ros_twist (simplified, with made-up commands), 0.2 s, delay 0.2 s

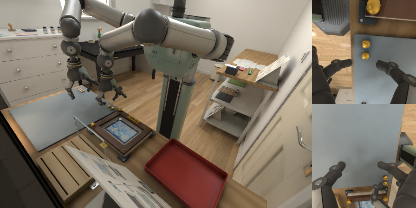R 454 -279 84, -3 -1 -100, -100 -1 3, 69, tips 0 -51 145, 23 102 129, 0 36 138, -23 103 129. L 370 -165 40, 0 -1 -100, 100 0 0, 47, tips 0 34 131, 23 -98 133, 0 -31 131, -23 -96 135. Base. Camera 763 404 498, -69 -46 -56, -60 79 11

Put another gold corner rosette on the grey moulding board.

right_twist: {linear: {x: 0.040, y: 0.117, z: 0.012}, angular: {x: 0.01, y: 0.01, z: -0.22}}
right_gripper: {position: 0.048}
right_thumb: {thumb_x: 0.000, thumb_y: 0.027, thumb_z: -0.036}
right_index: {index_x: 0.000, index_y: 0.000, index_z: 0.000}
right_middle: {middle_x: 0.000, middle_y: 0.005, middle_z: 0.001}
right_ring: {ring_x: 0.000, ring_y: 0.000, ring_z: 0.000}
left_twist: {linear: {x: 0.056, y: 0.135, z: 0.056}, angular: {x: 0.00, y: 0.00, z: 0.00}}
left_gripper: {position: 0.078}
left_thumb: {thumb_x: 0.000, thumb_y: 0.035, thumb_z: 0.009}
left_index: {index_x: 0.000, index_y: 0.000, index_z: 0.000}
left_middle: {middle_x: 0.000, middle_y: -0.040, middle_z: 0.013}
left_ring: {ring_x: 0.000, ring_y: -0.004, ring_z: -0.005}
cmd_vel: {linear: {x: 0.000, y: 0.000}, angular: {z: 0.00}}
